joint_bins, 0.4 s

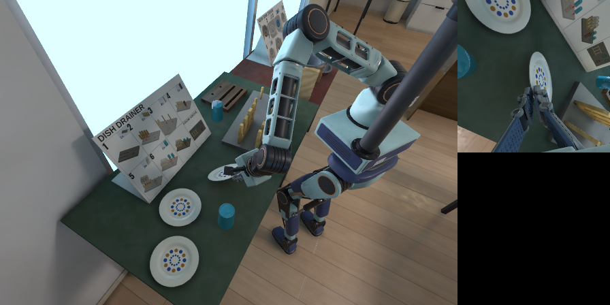R joints -61 61 55 100 99 -78 58, 88 511 103, 49 4 -87, 87 4 49, 5. Torso joints 404. Base. Camera -308 780 796, 55 -33 -77, -46 -89 4

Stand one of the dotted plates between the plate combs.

144 102 143 137 145 125 121 0 128 128 128 128
